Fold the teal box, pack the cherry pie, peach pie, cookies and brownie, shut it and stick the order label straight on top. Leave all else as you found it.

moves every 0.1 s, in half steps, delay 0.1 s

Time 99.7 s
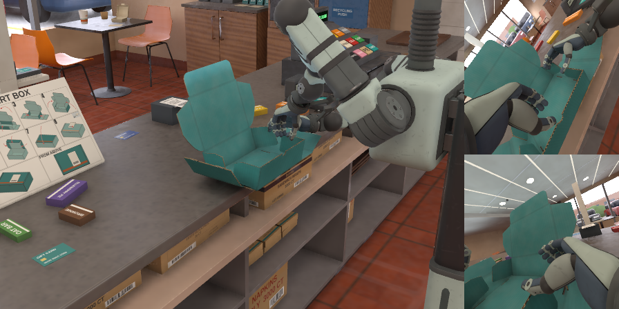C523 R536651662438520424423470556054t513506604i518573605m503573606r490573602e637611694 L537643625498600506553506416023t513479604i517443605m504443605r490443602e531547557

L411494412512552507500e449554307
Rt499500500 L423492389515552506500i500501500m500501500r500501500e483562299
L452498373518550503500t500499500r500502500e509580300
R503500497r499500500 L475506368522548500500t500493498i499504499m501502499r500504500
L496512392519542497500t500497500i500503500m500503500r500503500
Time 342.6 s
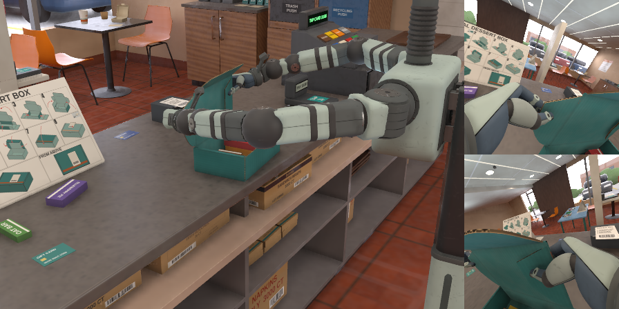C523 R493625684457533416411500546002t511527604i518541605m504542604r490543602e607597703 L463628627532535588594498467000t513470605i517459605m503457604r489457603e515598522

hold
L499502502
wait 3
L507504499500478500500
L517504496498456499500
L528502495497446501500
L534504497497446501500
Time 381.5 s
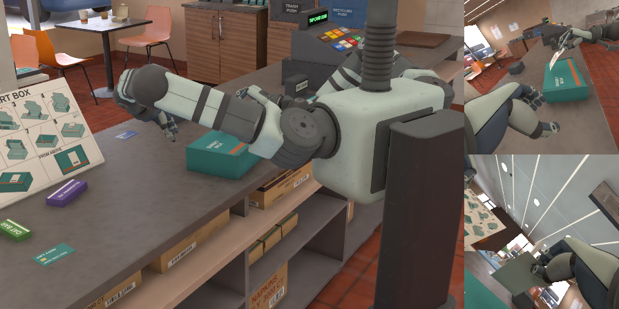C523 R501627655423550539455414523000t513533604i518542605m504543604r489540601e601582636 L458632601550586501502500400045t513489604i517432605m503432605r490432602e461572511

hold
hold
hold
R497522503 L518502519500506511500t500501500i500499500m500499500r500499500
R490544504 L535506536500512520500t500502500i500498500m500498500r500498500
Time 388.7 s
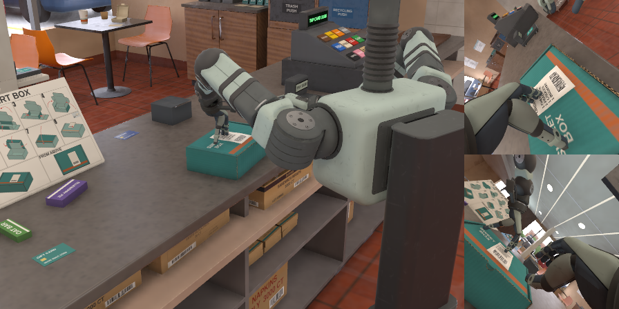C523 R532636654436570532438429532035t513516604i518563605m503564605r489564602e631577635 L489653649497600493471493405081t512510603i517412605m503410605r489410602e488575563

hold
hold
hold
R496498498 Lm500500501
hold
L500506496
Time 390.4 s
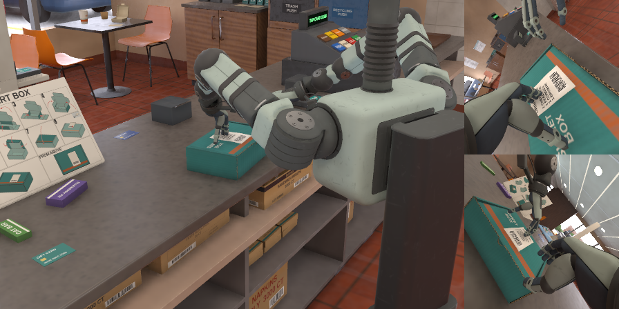C523 R530642666470595508407469518049t513509604i518570605m503570605r489571602e617563631 L489653649497600494471493405081t512510603i517412605m503410605r489410602e488575563

R486546522495490485500 Lm500500501
R487550516
R492534508
L500506494
hold
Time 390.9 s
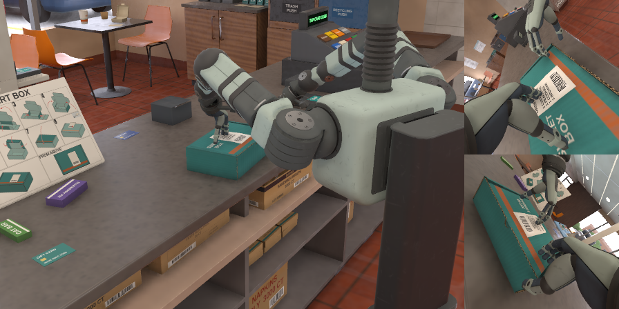C523 R527653671482598502402482512053t512507604i518572605m503572605r489572602e606571633 L489653650497600494470493405081t512510603i517412605m504411606r489410602e488575563

L500506494
R501500498 Lm499500500
R501502498
R501506498
R501506498
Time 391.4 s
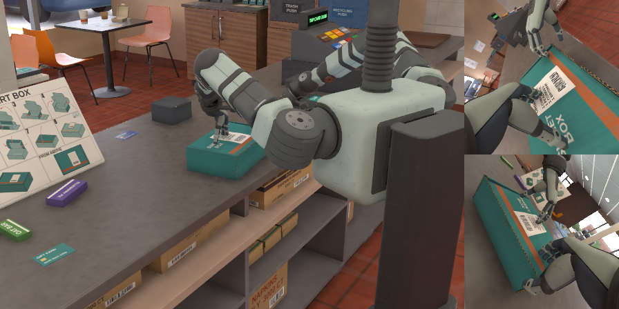C523 R527653671482598502402482512053t512507604i518572605m503572605r489572602e606571633 L489653649497600493470493405081t512510603i517412605m503410605r489410602e488575563

R501506498
R499508497
R499508497
hold
R501504498499500497500
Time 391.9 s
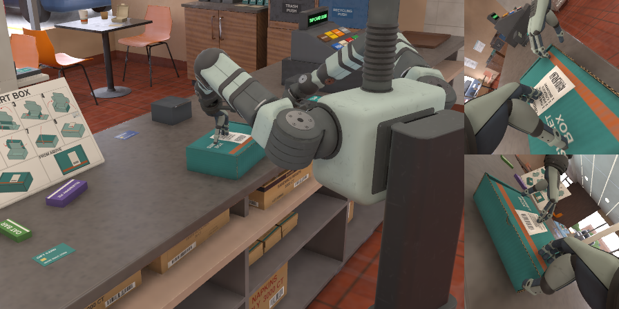C523 R527654671482598502402481512052t512507604i518572605m503571604r489572602e606572634 L489653649497600493470493405081t512510603i517412605m503410605r489410602e488575563

Rm500501501 Lm501501500
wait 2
R502506496
R502508496 L500506496
Rm500502501
Rm501502502 Lm500501501
hold
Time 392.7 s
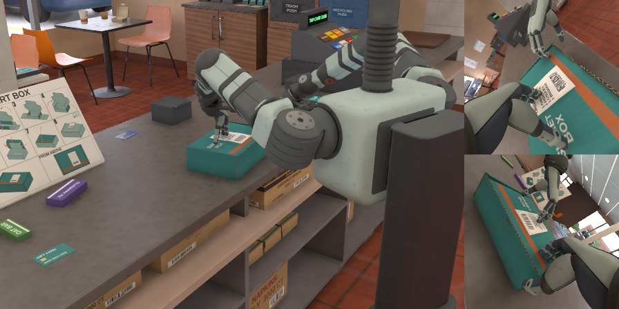C523 R527654671482598503402481512053t513506604i518572605m503572605r489572602e606572634 L489653649497600493471493405081t512510603i517412605m503410605r489410602e488575563

hold
R499510497499500497500 L508506492496500500500
Rm500502501 L521506485
R502508496 L535506480493500501500m501502501
L538506477493500501500
R502508496 L541506476491500501500m502503501
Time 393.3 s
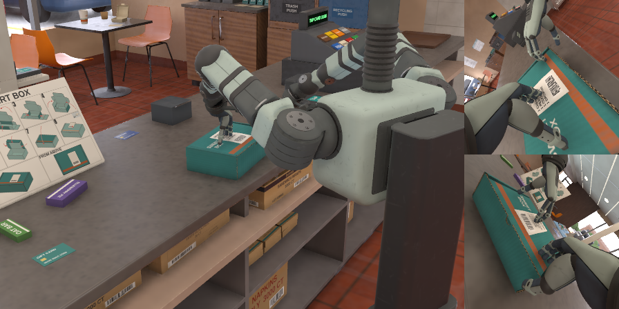C523 R527654672481598503402481512053t513506604i518572605m504571605r489572602e606572634 L493653647497600492471491405081t512510603i517412605m502409605r489410602e489573563

Rm499503501 L541506476m503504501
L540506478493502501500
L538504477493502501500
Rm500504501 L531504487m502503501
L523504503
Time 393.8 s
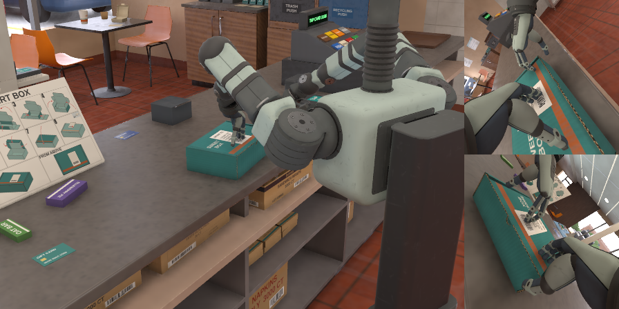C523 R527654671482598503402481512053t513506604i518572605m503571605r489572602e606572634 L503653642496599488471488405081t512510603i517412605m503411605r489410602e491568562

L515506515
L515506521m502499500
R499510497 L501506522m501496500
L480506522m501493500
L461506520m500492500
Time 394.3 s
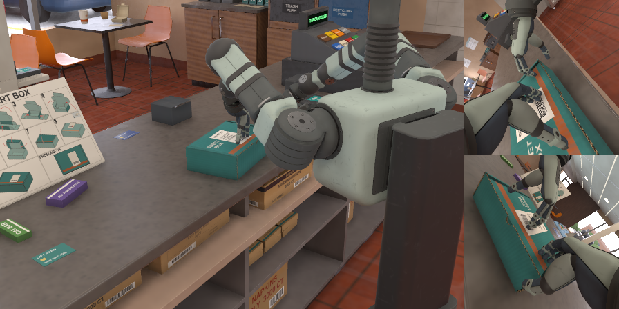C523 R527654671481598503403481512053t513506604i518572605m503573605r489572602e606572634 L506653647496599488471487405081t512510603i517412605m505416606r489410602e495570565

R499508497 L453506519m499492499
L448506519
L450504520
Rm499502501 L451506518m498499500
L451506518m497500501
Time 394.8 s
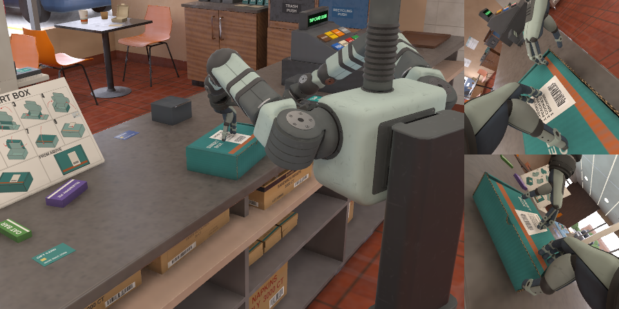C523 R527654672481598503402481512053t513506604i518572605m504573605r489572602e606572634 L494653653496599488471487405081t512510603i517412605m506407605r489410602e495577568

Rm499501501 L458504506m497501501
L469506485m496502501
L475506468m496504501
Rm500501501 L478504460m497507501
L479504458m498508502
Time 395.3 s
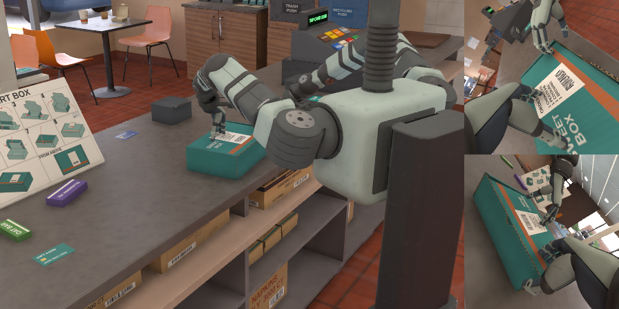C523 R527654672481598503402481512053t513506604i518572605m503573605r489572602e606572634 L486653652496599488471488405081t512510603i517412605m502404604r489410602e493579568

L480504461m500509502
R502510496 L493504465
L518504468m501508502
R502508496 L538506471
L547506472m502505501
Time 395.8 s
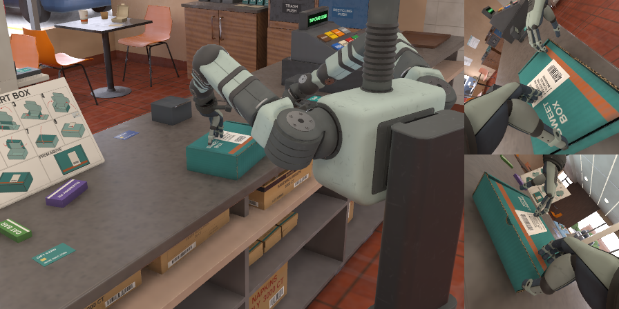C523 R527654672481598503403481512053t513506604i518572605m503572605r489572602e606572634 L486653644496599488471488405081t512510603i517412605m501411605r489410602e487573562

L547506472
L546504474m502502500
L546504474m502500500
L546504474m502499500
R502510496 L537504479m502498500
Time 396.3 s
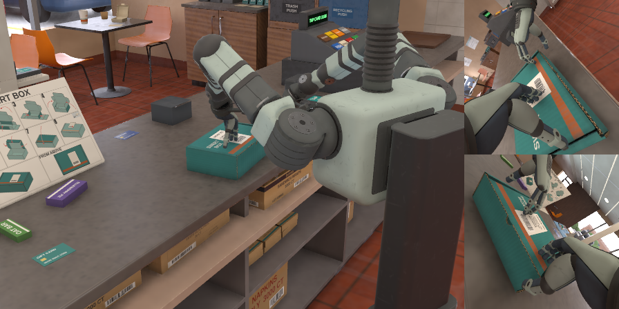C523 R527654672481598503402481512053t513506604i518572605m503572605r489572602e606572634 L498653638496599488471487405081t512510603i517412605m503414605r489410602e488566559

Lm502498500
Lm502498500
hold
Lm501498500
R502494496t500499500i500501500m500503501r500501500 L502490496m501497500
R502468496 L502464496
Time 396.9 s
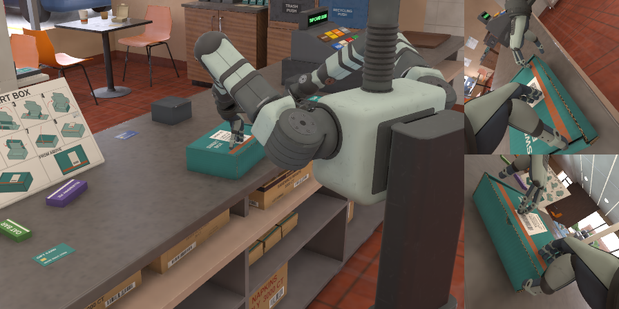C523 R527654672481598503402481512053t513506604i518572605m503572605r489572602e606572634 L501653636496599488471487405081t512510603i517412605m504412605r489410602e489564558

R502442496t500497500i500503500m500504500r500503500 L500442494m499498500
R509432495t500495500i500505500m500503499r500505500 L503436482m499500500
R525438493t500497500i500503500m500501499r500503500 L508442456
R541448496t500495500i500505500m500503499r500505500 L511450427
R553456498t500498500i500502500m500501500r500502500 L512456410
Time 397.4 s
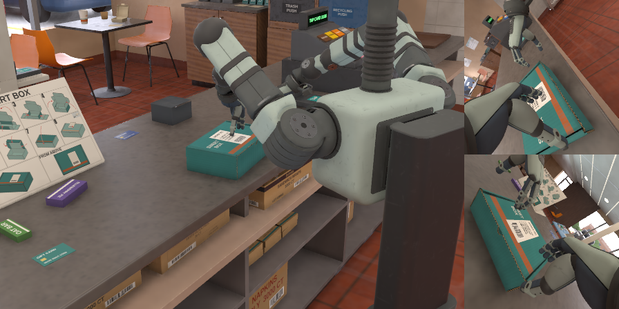C523 R530641671483598502402482512062t512502604i518576605m503577605r489577602e610564630 L502640630496599487471486405081t512510603i517412605m504410605r489410602e490556552

R556460500t500495500i500505500m500505500r500505500 L515460404
R558460501t500498500i500501500m500502500r500501500 L515460404e482464421
R556458500t500495500i500504500m500505500r500504500 L513460401
R556458500t500494500i500506500m500506500r500507500 L513460403
R557460498t500492499i500507499m500509500r500508500 L513460401
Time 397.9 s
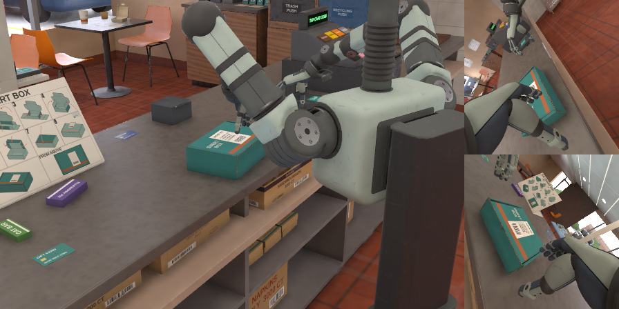C523 R545630672483598502402483512073t512497604i518582605m503582605r489582602e622556626 L506629606496599488471487405081t512510603i517412605m504410605r489410602e485544530

R545468497i500506499r500507500 L513468423
R522484499 L507484462
hold
L497502503
hold
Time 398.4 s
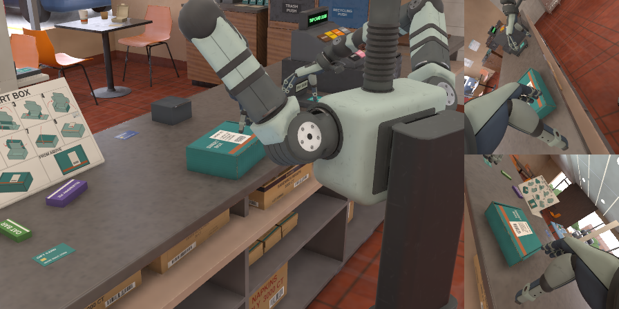C523 R553625672483598502402483512081t512490603i518588605m503590605r489590602e629553623 L508624594496599487471487405081t512510603i517412605m504410605r489410602e485540515

hold
R503494493
R504494491 L503496493
hold
R501498498
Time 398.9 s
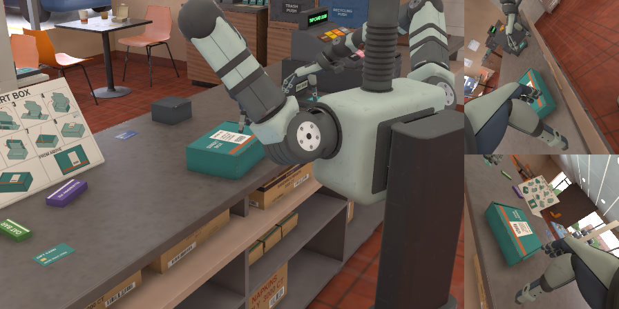C523 R553625672483599502402483512081t512490603i518588605m503590605r489590602e629553623 L508624593496599487471486405081t512510603i517412605m504410605r489410602e485540515

hold
hold
hold
hold
hold
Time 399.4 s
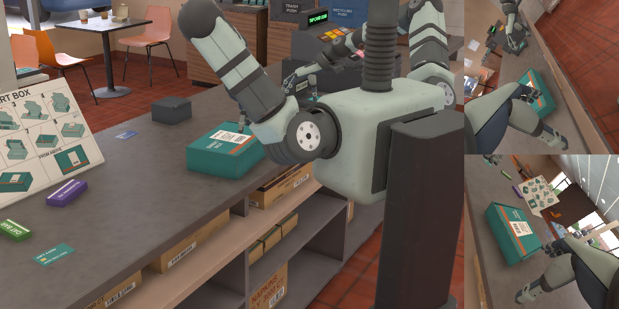C523 R553625672483599502402483512081t512490603i518588605m503590605r489590602e630553623 L508624594496599487471486405081t512510603i517412605m504410605r489410602e485540515

hold
hold
hold
hold
hold
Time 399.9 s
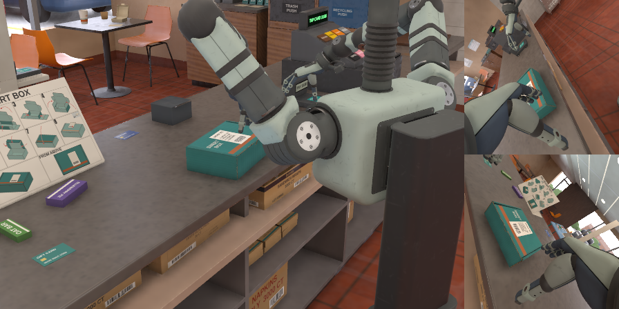C523 R553625672483599502402483512081t512490603i518588605m503590605r489590602e630553623 L508624594496599487471486405081t512510603i517412605m504410605r489410602e485540515

hold
hold
hold
hold
hold
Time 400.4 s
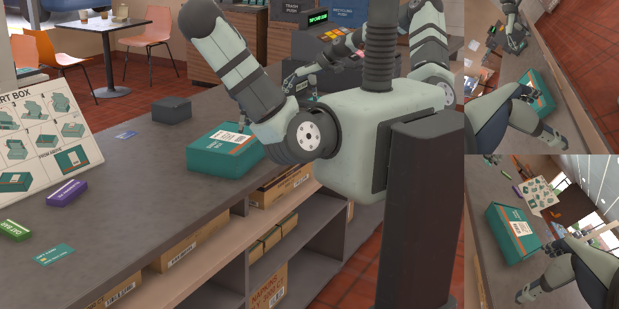C523 R553625672483599502402483512081t512490603i518588605m503590605r489590602e630553623 L508624594496599487471486405081t512510603i517412605m504410605r489410602e485540515

done
